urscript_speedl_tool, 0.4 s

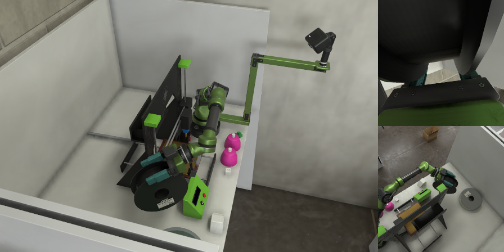R -137 809 704, -90 30 -31, 33 0 -94, 66. Camera 1930, 0 65 76, 100 0 0

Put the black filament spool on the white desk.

speedl(in_tool([0.182, -0.011, 0.134, 0.15, -0.08, 0.06]), a=5)
rq_move(128)
